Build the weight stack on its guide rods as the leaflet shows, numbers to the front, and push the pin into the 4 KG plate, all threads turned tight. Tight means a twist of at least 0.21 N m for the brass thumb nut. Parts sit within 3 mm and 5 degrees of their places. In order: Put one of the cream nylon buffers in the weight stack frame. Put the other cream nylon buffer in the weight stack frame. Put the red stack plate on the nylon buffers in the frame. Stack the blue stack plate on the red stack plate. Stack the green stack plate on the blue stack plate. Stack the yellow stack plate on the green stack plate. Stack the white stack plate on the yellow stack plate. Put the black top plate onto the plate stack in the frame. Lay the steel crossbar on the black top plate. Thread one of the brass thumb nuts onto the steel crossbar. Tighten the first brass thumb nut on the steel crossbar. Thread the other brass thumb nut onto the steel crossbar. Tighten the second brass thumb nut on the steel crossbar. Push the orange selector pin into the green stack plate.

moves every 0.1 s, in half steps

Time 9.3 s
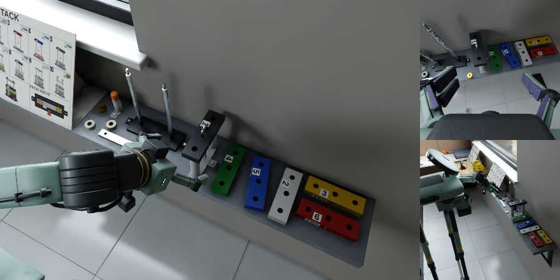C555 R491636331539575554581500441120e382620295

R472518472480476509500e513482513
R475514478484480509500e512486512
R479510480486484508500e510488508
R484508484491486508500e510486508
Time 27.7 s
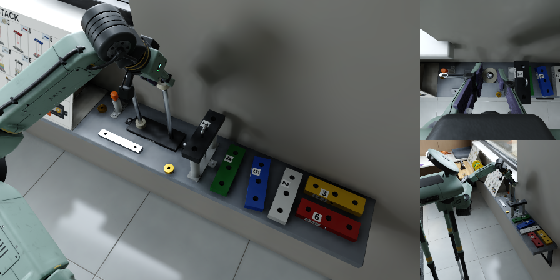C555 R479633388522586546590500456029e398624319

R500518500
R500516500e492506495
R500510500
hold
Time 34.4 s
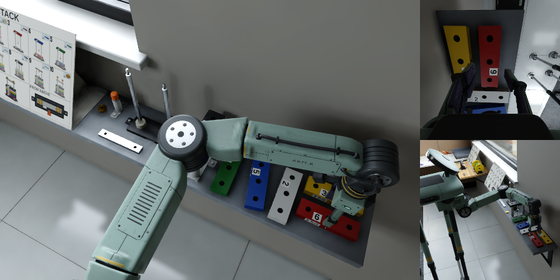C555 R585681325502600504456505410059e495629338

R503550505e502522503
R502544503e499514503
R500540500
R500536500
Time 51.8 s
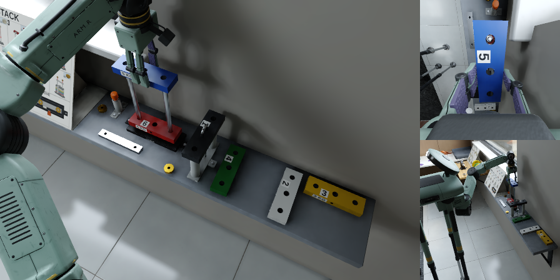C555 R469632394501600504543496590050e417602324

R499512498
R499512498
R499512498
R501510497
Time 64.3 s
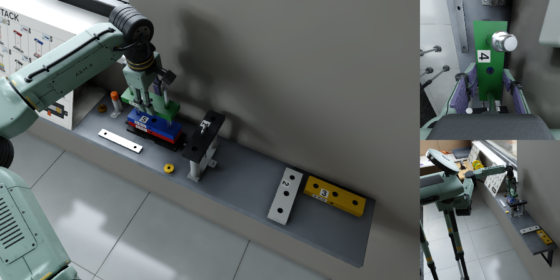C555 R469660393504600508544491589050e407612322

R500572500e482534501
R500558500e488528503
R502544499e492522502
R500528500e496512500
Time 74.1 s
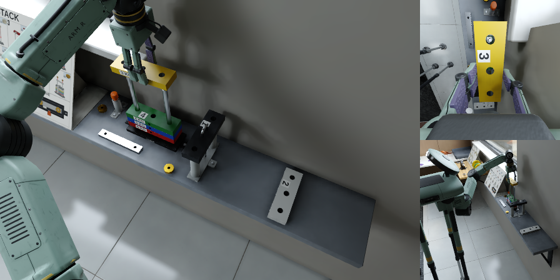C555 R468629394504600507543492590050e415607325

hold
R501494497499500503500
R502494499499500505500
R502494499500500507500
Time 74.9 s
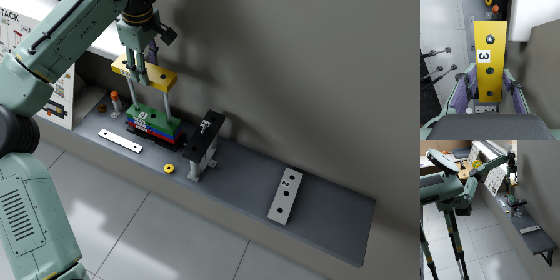C555 R469630394497600505544497590050e419606327

R497510499
R499512498
R502514499
R500514500
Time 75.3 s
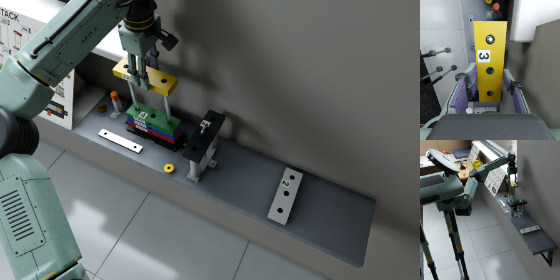C555 R469634394497600504544497590050e417608327

R499510498
R499502498
R502496499501500502500
hold
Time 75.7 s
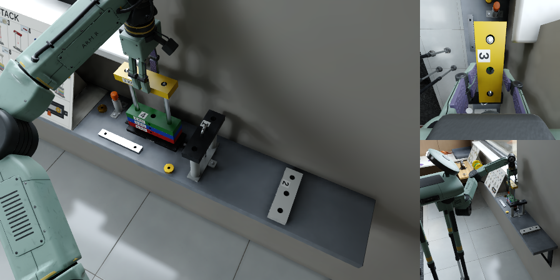C555 R469637394497600504544498590050e417609327

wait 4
R501492497
hold
hold
R499520498501500497500e485510495
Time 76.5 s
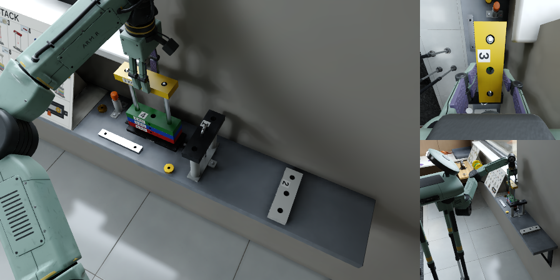C555 R469637394496600505544497590050e417609327

R499552498502500496500e471526494
R499576498503500494500e462542495
R499578498503500494500e464544494
R499578498503500494500e465548493
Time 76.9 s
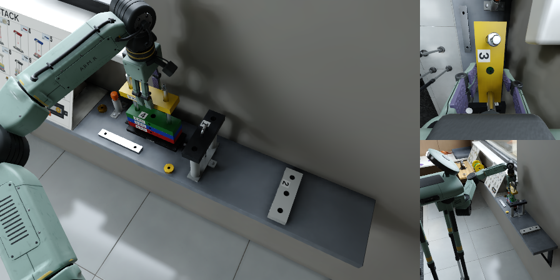C555 R469654394501600507544493590050e409617326

R499570498503500494500e471542494
R499560498e479534496
R499550498e488526500
R499546498e490524499
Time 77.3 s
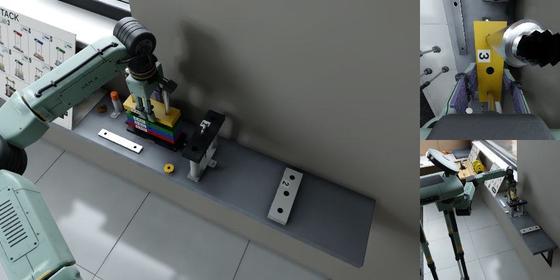C555 R469667393503600508544491590050e405625326

R499528498e492516498
R499506498e497506499
hold
hold
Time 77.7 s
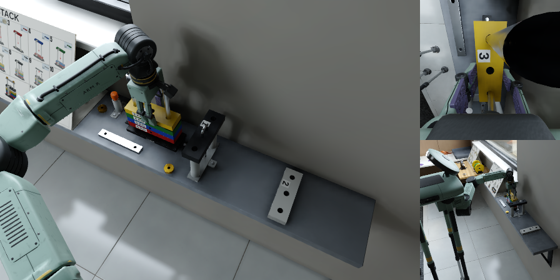C555 R469670393503600508544491589050e404627326

R499498498500500500510
R499494498
R499492498
R500490500
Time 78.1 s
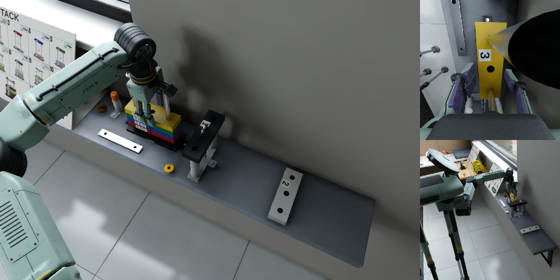C555 R469669393503600509544491590060e404627326

R499478498
R494464490
R482464466e479478475
R473470439e460482459
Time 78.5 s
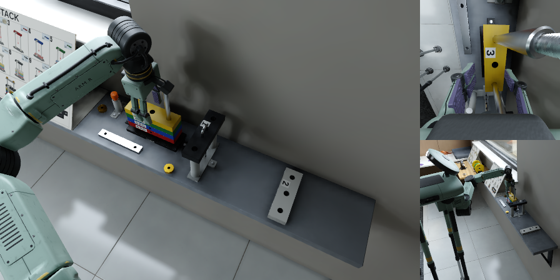C555 R466662389503600509544491589060e403624324

R474476420500504500500e454486453
R490478416498510501500e462490460
R526484418497522502500e484492481
R565488422498534504500e511490507
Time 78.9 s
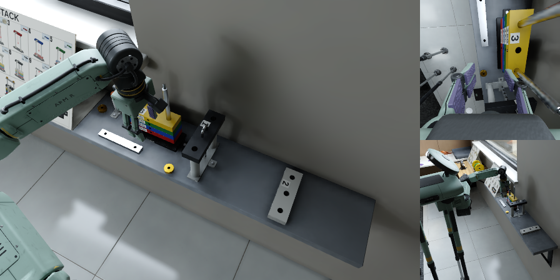C555 R468658372503600508553491584060e395622315

R593488429498544504500e532486527
R604482432498552504500
R606478435496558505500
R605478443496560505500
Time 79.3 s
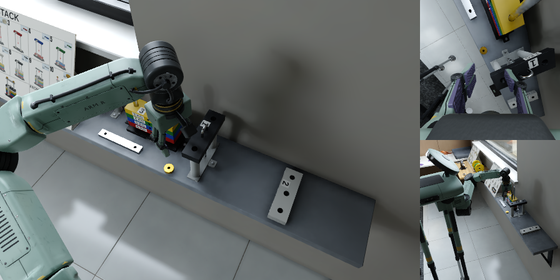C555 R489654358502600506582495558060e404619323

R610490451498560504500e583488553
R612506457498558504500e586494551
R613524464497554502500e593506552
R614536470497552502500e598514549
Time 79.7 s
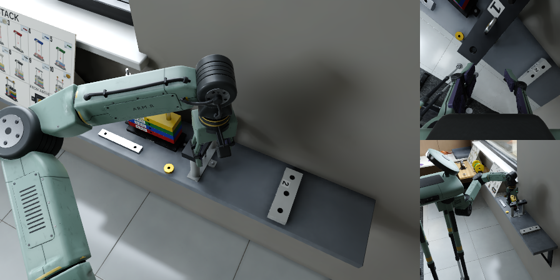C555 R513656349501600503598498521060e423617334

R614546472498548501500e600518543
R615550474498546501500e604524539
R610552477498542501500e602526531
R606554479498542501500e599528523
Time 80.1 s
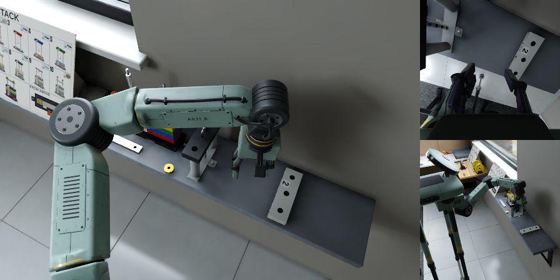C555 R537667344499600501599501487060e445622343

R603556481499540498500e595530516
R597554483499536498500e589530510
R582546486500530500500e579526504
R566538489500524500500e563520500
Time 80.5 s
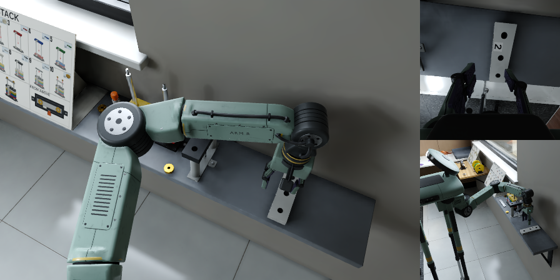C555 R556677340499600500593501463060e465627345

R544526495501516497500
R527516498501510497500
R513508499
hold
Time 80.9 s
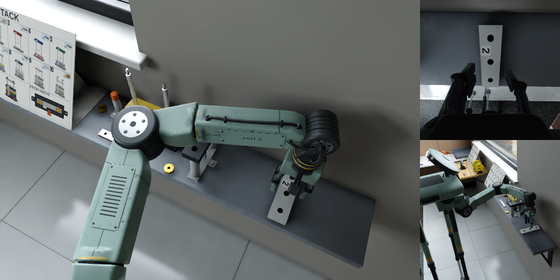C555 R561681340500600501590501457060e471630345

hold
hold
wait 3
R499500503
hold
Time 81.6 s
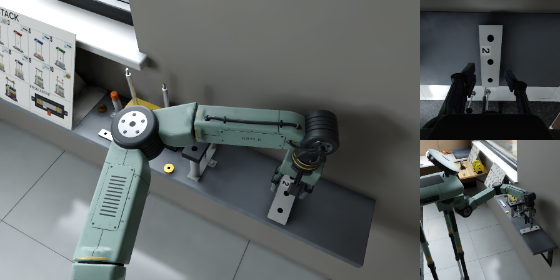C555 R561681340500600501590500457060e471630345

hold
hold
R500520500
R502540499498500501500
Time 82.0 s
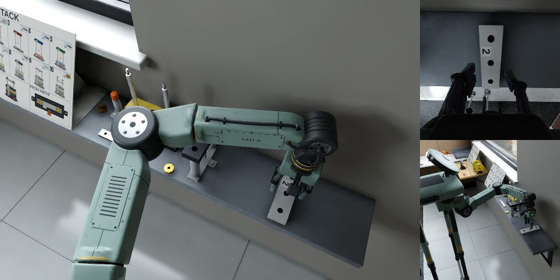C555 R561683340500600500590500457060e471631345

R502550499
R500546500
R500540500e495518503
R501532502e497512502
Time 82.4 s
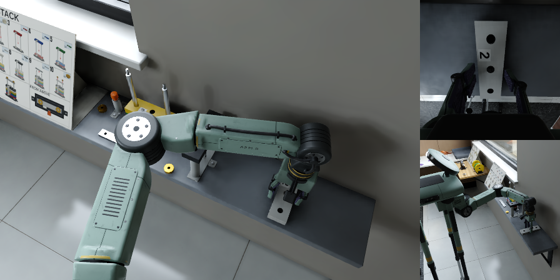C555 R561692340499600500590500457060e471636346

R500520500e498506501
hold
hold
hold
R500500500500500500479
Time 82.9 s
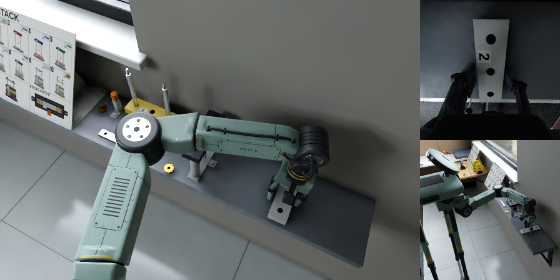C555 R561694340499600500590500457060e471637346

hold
hold
hold
hold
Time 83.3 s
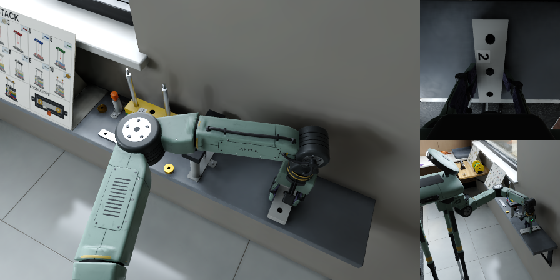C555 R561694340500600500590500457050e471637346

hold
hold
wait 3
R497474502
R490446506500498500500
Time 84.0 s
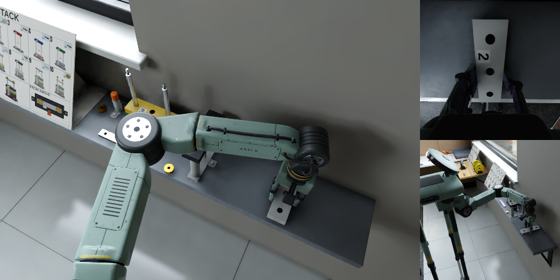C555 R560693340499600500590501457050e471636346

R470420516502492499500
R446406527502486499500e445454497
R428406535500480500500e430452495
R420406542500476500500e428452492
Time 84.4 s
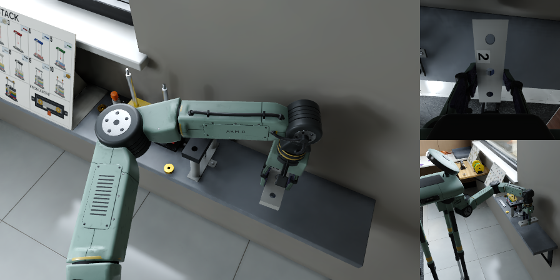C555 R550677345499600500594500465050e461628345

R419408543500474500500e428458489
R419408543502474499500e431458485
R417410544502470499500e433458481
R418412546500468500500e438460478
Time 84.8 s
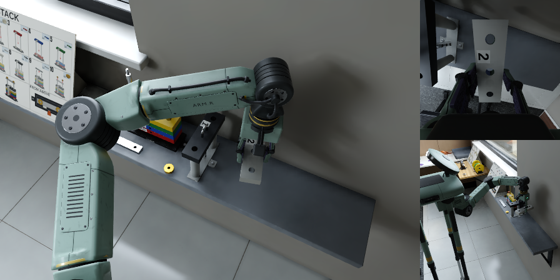C555 R533659354500600500599500485050e446620342

R419412548501466502500e448456475
R418412550501464502500e454456474
R418414550501460502500e459458473
R418416553500456500500e459460471
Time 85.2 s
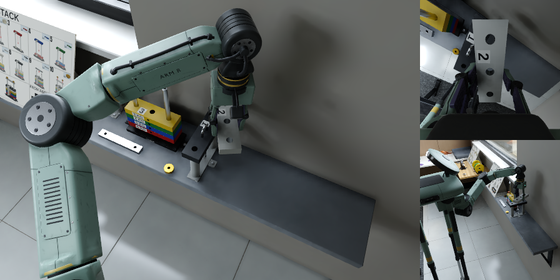C555 R516642364499600499599501511050e436612337

R415424557502450499500e462464471
R411436557503446501500e465468472
R404452561501442502500e466474474
R397464565501438502500e466480474
